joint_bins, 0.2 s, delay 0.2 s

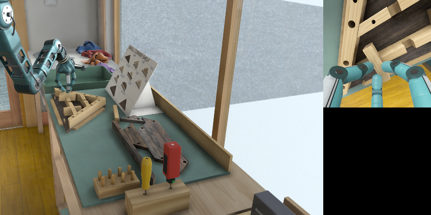R joints -55 22 98 -15 -84 -158, 365 368 101, -2 0 -100, -86 -50 2, 17, tips 0 -16 152, 15 9 152, -14 8 152. Torso joints 721. Base. Camera 99 -1331 725, 39 83 -39, 91 -41 4

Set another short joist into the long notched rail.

128 128 128 128 128 128 7 128 130 128 126 127 128 130 127 128 128 128 128 128
